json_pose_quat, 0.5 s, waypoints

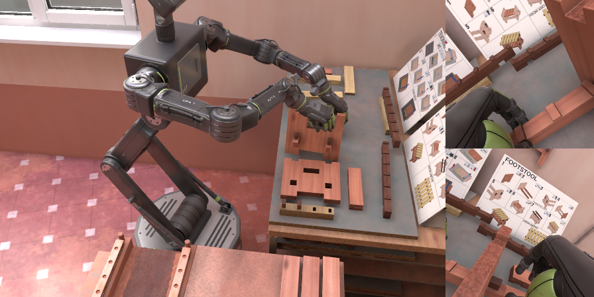R 578 78 955, 19 15 -97, 97 12 21, 17, tips 15 24 124, 15 68 125, 6 44 75, -10 40 66, -22 39 59. L 583 244 850, 1 -16 -99, -99 -13 1, 16, tips 15 -30 124, 24 -61 125, 6 -61 125, -10 -43 56, -22 -41 51. Base. Camera 822 -1212 1972, -34 68 -65, 91 41 -4
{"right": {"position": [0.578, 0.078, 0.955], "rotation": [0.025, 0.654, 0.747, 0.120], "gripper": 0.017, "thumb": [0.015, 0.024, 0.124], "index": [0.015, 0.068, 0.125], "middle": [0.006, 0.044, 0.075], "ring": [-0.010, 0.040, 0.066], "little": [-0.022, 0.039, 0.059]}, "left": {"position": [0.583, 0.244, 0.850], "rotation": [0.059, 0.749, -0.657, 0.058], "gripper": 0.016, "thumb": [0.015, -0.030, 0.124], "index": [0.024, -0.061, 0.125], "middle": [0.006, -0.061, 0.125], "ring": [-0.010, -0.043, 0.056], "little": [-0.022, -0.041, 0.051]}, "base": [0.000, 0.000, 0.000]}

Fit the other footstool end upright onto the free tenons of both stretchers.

{"right": {"position": [0.578, 0.078, 0.954], "middle": [0.006, 0.044, 0.074], "little": [-0.022, 0.040, 0.060]}, "left": {"position": [0.583, 0.245, 0.850], "rotation": [0.060, 0.747, -0.659, 0.057], "gripper": 0.021, "thumb": [0.015, -0.026, 0.124], "index": [0.024, -0.064, 0.125], "middle": [0.006, -0.064, 0.125], "little": [-0.021, -0.041, 0.051]}}
